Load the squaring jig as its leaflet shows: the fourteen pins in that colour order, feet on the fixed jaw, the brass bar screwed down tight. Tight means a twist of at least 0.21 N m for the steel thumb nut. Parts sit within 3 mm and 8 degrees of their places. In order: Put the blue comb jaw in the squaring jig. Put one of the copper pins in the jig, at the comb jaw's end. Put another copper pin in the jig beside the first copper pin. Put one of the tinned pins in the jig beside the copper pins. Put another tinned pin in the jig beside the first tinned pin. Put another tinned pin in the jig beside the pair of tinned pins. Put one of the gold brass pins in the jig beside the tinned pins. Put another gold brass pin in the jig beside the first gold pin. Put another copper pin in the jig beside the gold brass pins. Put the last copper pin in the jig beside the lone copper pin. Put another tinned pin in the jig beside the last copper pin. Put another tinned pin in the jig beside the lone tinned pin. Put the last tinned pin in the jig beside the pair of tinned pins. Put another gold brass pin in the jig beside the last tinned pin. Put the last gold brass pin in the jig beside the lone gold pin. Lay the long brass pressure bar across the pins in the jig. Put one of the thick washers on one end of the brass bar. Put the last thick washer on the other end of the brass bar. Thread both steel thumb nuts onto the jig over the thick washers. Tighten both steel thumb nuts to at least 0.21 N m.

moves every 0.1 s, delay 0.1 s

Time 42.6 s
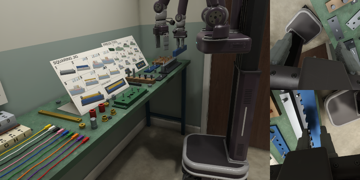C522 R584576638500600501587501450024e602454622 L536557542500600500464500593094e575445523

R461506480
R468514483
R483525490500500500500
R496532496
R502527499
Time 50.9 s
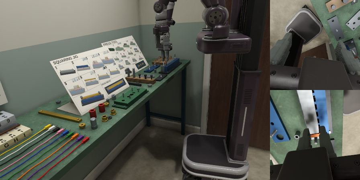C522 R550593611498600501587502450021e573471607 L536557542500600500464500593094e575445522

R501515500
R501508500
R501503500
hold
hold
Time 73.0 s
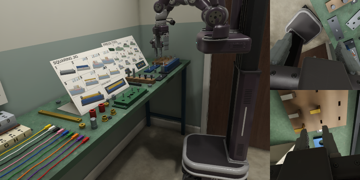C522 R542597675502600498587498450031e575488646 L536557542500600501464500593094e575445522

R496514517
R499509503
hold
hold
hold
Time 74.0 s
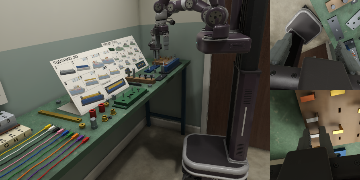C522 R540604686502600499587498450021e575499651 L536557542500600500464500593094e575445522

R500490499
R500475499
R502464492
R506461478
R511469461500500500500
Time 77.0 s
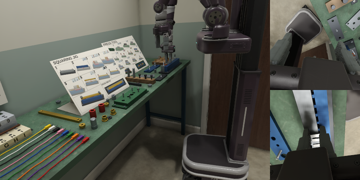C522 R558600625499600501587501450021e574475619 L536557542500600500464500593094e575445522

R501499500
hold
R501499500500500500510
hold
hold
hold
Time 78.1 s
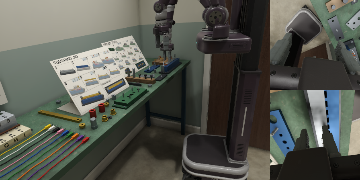C522 R556597636499600500587501450031e576474626 L536557542500600501464500593094e575445522

R494499553
R494499552
R494499552501500499500
R495503550
R495509547501500499500
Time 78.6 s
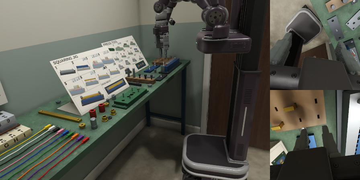C522 R552597665501600499587498451031e579481642 L536557542500600501464500593094e575445522

R496512535
R499513515
R500509502
hold
R501499499
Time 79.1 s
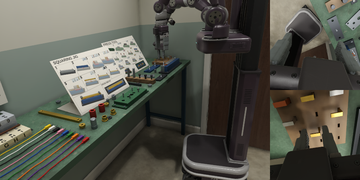C522 R550603680502600499587497451031e578491650 L536557542500600500464500593094e575445522

R501499499500500500500
hold
hold
R500500499
hold
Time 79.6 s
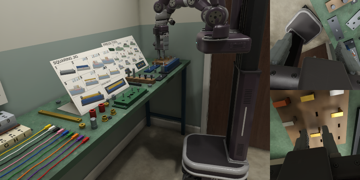C522 R550603680502600499587498451031e578491650 L536557542500600500464500593094e575445522

hold
R501499499
hold
hold
R501499499500501500479
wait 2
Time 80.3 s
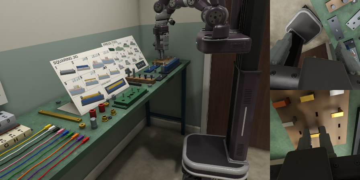C522 R550603680502600499586498450021e578491650 L536557542500600500464500593094e575445522

hold
R500491499
R500477500500499500500
R501465495
R503460484
R505468469500500500500
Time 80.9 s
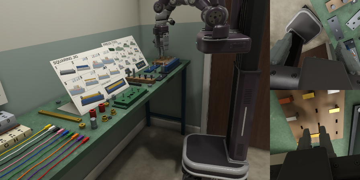C522 R550595679502600499587498450021e580484648 L536557542500600500464500593094e575445522

R508485455500500500500
R510496447500500500500
R510499444500500501500
R510499444
R511499444
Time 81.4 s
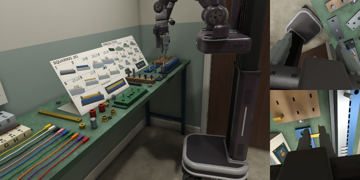C522 R554587656500600501587500450021e582470634 L536557542500600500464500593094e575445522

R511502446500500500500
R510507450500500501500
R507508463
R504504482
hold
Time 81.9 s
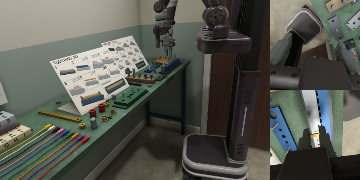C522 R559589630499600502587501450021e581467620 L536557542500600500464500593094e575445522

hold
hold
R501503499
R501506499499500499500
R501507499
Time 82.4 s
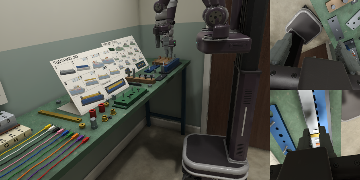C522 R560590628499600501587501450021e580467619 L536557542500600500464500593094e575445522

R500508500
R501514499
R502519499
R501515500
R501508500
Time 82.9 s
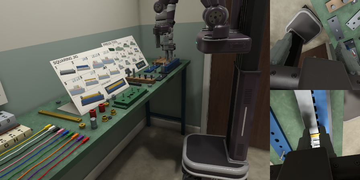C522 R560598628500600500587500450021e576473621 L536557542500600500464500593094e575445522

R501503499
R501500499
hold
hold
R501499500500500500510
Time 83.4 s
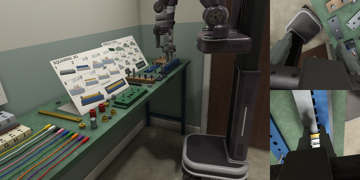C522 R560600628500600500587500450021e575476622 L536557542500600500464500593094e575445522

hold
hold
hold
R501498503
R503493523
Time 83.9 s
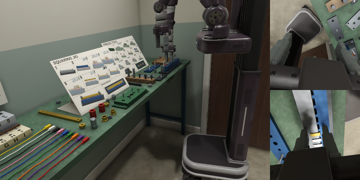C522 R560600629500600500587500450031e575475622 L536557542500600500464500593094e575445522

R505489546
R507492559
R508497564500500499500
R508499565500500499500
R507501564500500499500
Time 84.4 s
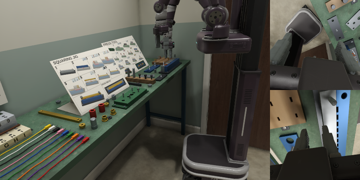C522 R562597657501600498587498450031e582475637 L536557542500600500464500593094e575445522

R507506560
R507511552
R504513531
R502512510
R501507501
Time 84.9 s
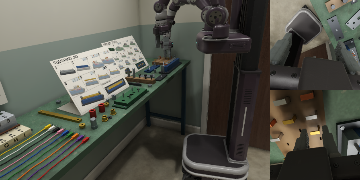C522 R565602682502600497587497450031e586486653 L536557542500600500464500593094e575445522

hold
hold
hold
R500499499500501500479
hold
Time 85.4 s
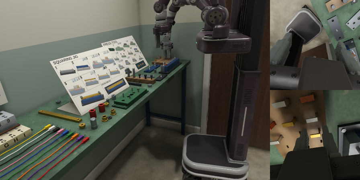C522 R565603682502600498587498450031e586488654 L536557542500600500464500593094e575445522

hold
hold
R501496499
R501484500500499500500
R500470499
R499462490
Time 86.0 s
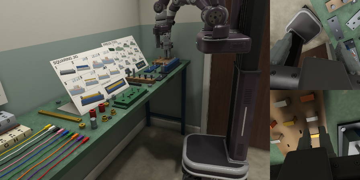C522 R565601682502600498587498450021e587485653 L536557542500600500464500593094e575445522

R499463478500500500500
R498476464500500500500
R497491452500500501500
R497498446
R497499445500500501500
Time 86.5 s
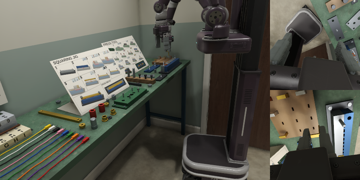C522 R564587668501600500587499451021e588471641 L536557542500600500464500593094e575445522

R497499446
R498500446
R498505449499500501500
R498509456500500501500
R500507474
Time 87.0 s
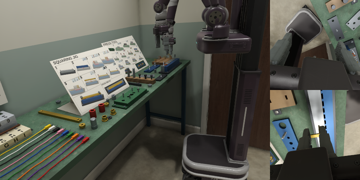C522 R562588639499600501587501451021e584466625 L536557542500600500464500593094e575445522

R501502491
R501500498
hold
R501500499
R501503499
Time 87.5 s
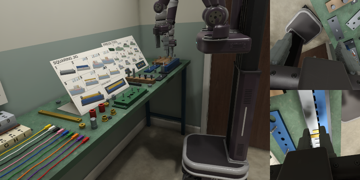C522 R562590632499600500587501450021e582467622 L536557542500600500464500593094e575445522

R501506499
R500507499
R500508500500500500500
R501513500
R502518499
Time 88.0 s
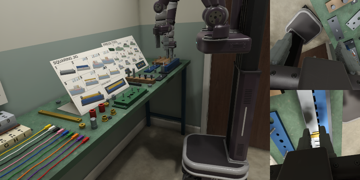C522 R562594632499600500587501451021e580470623 L536557542500600500464500593094e575445522

R501515499
R501508499
hold
hold
hold
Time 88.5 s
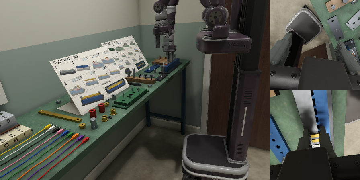C522 R562600632499600500587501450021e577475625 L536557542500600500464500593094e575445522

hold
R501500500500500500510
hold
hold
hold
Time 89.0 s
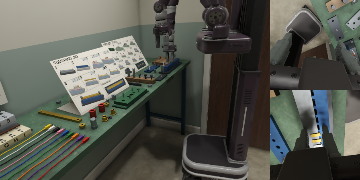C522 R562600632499600500587501450031e577475625 L536557542500600500464500593094e575445522

R501495501
R502477508
R504461520
R509471539499500499500
R512490555
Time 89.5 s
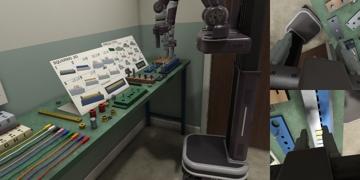C522 R563589639499600500587501451031e582468625 L536557542500600501464500593094e575445522

R512500563
R513501565500500499500
R513500564500500498500
R514499563
R514500563
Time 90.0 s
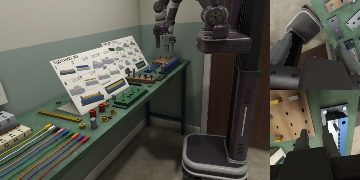C522 R569589674501600498587498451031e590472644 L536557542500600500464500593094e575445522

R513505560501500499500
R510522544
R506538525
R503532510
R501518501
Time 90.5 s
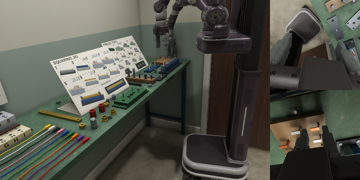C522 R573600697502600497587496450031e593488660 L536557542500600500464500593094e575445522

R501507498
R501501499
hold
hold
R500499499500500500479
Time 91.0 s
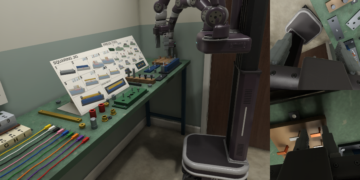C522 R574603698502600498587497450031e593491661 L536557542500600500464500593094e575445522

hold
hold
hold
R501496499
R500484499
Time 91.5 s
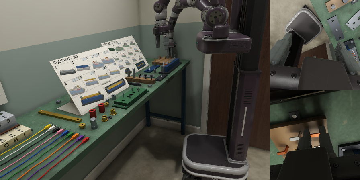C522 R573603698502600498587497450021e593491661 L536557542500600500464500593094e575445522

R499469497
R498462485
R496463470
R493477453500500500500
R490492440
